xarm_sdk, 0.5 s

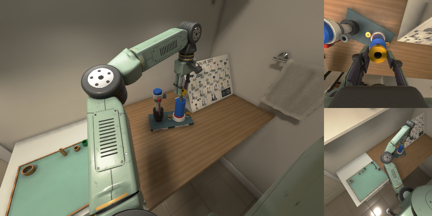R 631 -410 1014, 0 0 -100, 11 -99 0, 44. Base. Camera 228 -44 1342, 65 -40 -64, -52 -85 0
arm.set_servo_cartesian([630.6, -409.5, 1013.9, 180.0, 0.0, 6.5])
arm.set_gripper_position(311)
base.move(0.0, 0.0, 0.0)

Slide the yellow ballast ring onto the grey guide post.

arm.set_servo_cartesian([630.7, -408.9, 988.6, 180.0, 0.1, 6.4])
arm.set_gripper_position(279)
